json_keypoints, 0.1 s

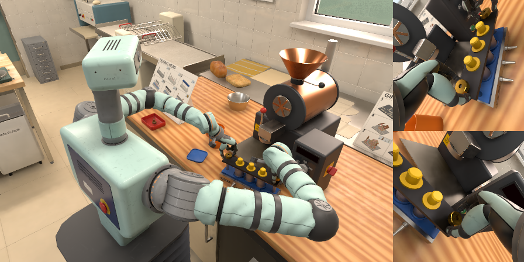R 503 -249 125, -1 -1 -100, 99 16 -1, 21, tips 11 16 104, 12 62 105, 6 37 56. L 476 -31 125, -1 0 -100, -87 50 1, 19, tips 13 -18 104, 13 -63 105, 5 -36 54. Base. Camera -247 -559 870, 58 58 -57, 70 -71 -1
{"right": {"points": [504.0, -247.7, 245.5, 483.1, -252.5, 125.6, 523.2, -245.9, 125.3], "thumb": [11.3, 16.0, 104.2], "index": [12.3, 61.8, 105.1], "middle": [5.5, 36.5, 56.3]}, "left": {"points": [476.9, -30.2, 245.1, 459.0, -20.9, 125.3, 492.5, -40.2, 125.0], "thumb": [13.1, -18.4, 104.1], "index": [12.5, -62.9, 105.3], "middle": [5.2, -36.4, 54.4]}, "base": [0.0, 0.0, 0.000]}

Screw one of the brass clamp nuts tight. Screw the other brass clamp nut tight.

{"right": {"points": [505.4, -249.3, 244.7, 487.2, -262.1, 124.9, 521.3, -238.4, 124.4], "thumb": [12.3, 15.9, 104.2], "index": [12.0, 61.7, 105.0], "middle": [5.5, 36.5, 61.3]}, "left": {"points": [478.2, -31.1, 244.6, 457.8, -29.4, 124.6, 497.5, -32.5, 124.5], "thumb": [12.1, -16.4, 104.1], "index": [12.7, -62.1, 105.3], "middle": [5.2, -36.4, 57.4]}, "base": [-0.1, 0.1, 0.000]}
